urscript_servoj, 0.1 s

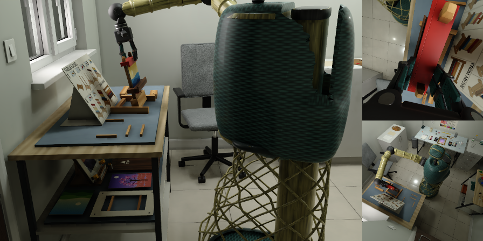R joints 123 43 55 92 -62 -90 110, 760 -292 1044, -20 -7 -98, 93 32 -21, 42. Torso joints 594. Base. Camera -242 1325 1347, 39 -86 -33, -92 -40 -2
servoj([2.1548, 0.7435, 0.9582, 1.6042, -1.0798, -1.5778, 1.9221])
rq_move(158)
set_torso([0.594])
set_base([0.000, 0.000, 0.0000])

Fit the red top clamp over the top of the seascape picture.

servoj([2.1545, 0.7427, 0.9582, 1.6049, -1.0791, -1.5768, 1.9232])
rq_move(124)
set_base([0.000, 0.000, 0.0002])
